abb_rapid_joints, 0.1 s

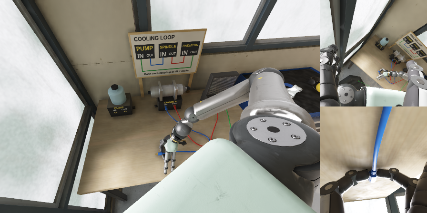R joints 65 72 -114 123 -28 -12 -38, 323 -211 853, 9 46 -88, -95 31 7, 11, tips 0 -16 129, 23 101 131, 0 12 131, -23 103 129. L joints 56 144 38 115 -73 72 -100, 185 227 1621, 77 -18 -62, 8 -92 37, 126, tips 0 76 145, 23 -74 147, 0 -74 147, -23 -74 147. Torso joints 844. Base. Head -36 49. Camera 114 -47 1568, 53 -39 -75, -59 -81 0
T_ROB_R: MoveAbsJ [64.9,72.2,-114.1,123.1,-28.1,-11.7,-37.5], vmax, fine, tool0;
T_ROB_R: g_MoveTo 10.8;
T_ROB_R: Set_thumb [0.0,-16.1,128.6];
T_ROB_R: Set_index [23.0,100.9,130.7];
T_ROB_R: Set_middle [0.0,12.3,130.5];
T_ROB_R: Set_ring [-23.0,102.6,129.2];
T_ROB_L: MoveAbsJ [55.7,144.1,37.8,114.9,-73.3,72.3,-99.9], vmax, fine, tool0;
T_ROB_L: g_MoveTo 126.1;
T_ROB_L: Set_thumb [0.0,75.7,144.9];
T_ROB_L: Set_index [23.0,-74.1,146.5];
T_ROB_L: Set_middle [0.0,-74.1,146.5];
T_ROB_L: Set_ring [-23.0,-74.1,146.5];
Set_torso [843.8];
Set_base [0.0,0.0,0.0];
Set_head [-36.0,48.6];

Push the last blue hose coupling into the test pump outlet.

T_ROB_R: MoveAbsJ [64.6,72.1,-114.2,123.1,-27.7,-12.0,-37.8], vmax, fine, tool0;
T_ROB_R: g_MoveTo 0.0;
T_ROB_R: Set_thumb [0.0,-5.0,121.1];
T_ROB_R: Set_index [23.0,95.4,135.7];
T_ROB_R: Set_middle [0.0,-6.3,117.5];
T_ROB_R: Set_ring [-23.0,96.3,134.5];
